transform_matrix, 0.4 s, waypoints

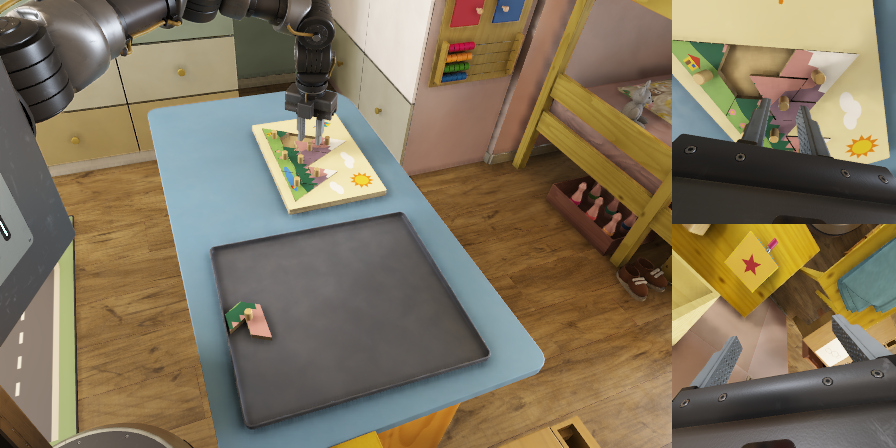R 416 -456 382, 0 0 -100, 0 100 0, 110. L 381 734 57, 0 0 -100, 97 -23 0, 32. Base. Camera 493 -246 731, -2 72 -70, 99 9 6
right matrix: -1.000 -0.001 -0.002 0.416 -0.001 1.000 0.000 -0.456 0.002 0.000 -1.000 0.382; gripper: 0.110
left matrix: 0.230 0.973 0.000 0.381 0.973 -0.230 0.002 0.734 0.001 0.000 -1.000 0.057; gripper: 0.032
base: 0.000 0.000 0.000

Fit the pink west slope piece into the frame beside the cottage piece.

right matrix: -1.000 -0.001 -0.001 0.416 -0.001 1.000 0.000 -0.457 0.001 0.000 -1.000 0.382
left matrix: 0.232 0.973 0.000 0.377 0.973 -0.232 -0.001 0.676 -0.001 0.000 -1.000 0.083
